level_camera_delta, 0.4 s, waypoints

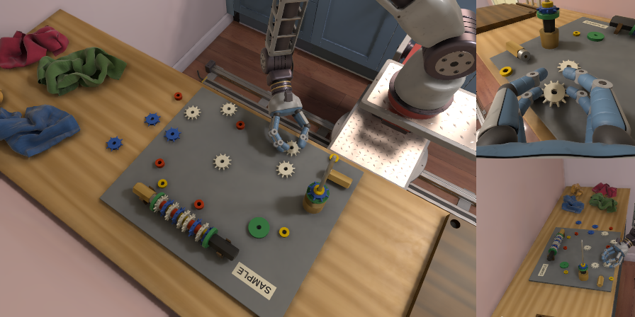R 123 814 479, 16 42 -89, -98 -1 -18, 23, tips 18 -19 146, 18 19 146, -18 26 147, -18 -32 147. Base. Camera 853, -3 88 47, 100 4 0

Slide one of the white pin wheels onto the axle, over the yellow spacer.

R500493499500500501490t500504499i500494498m500488497r500514497 B500500500
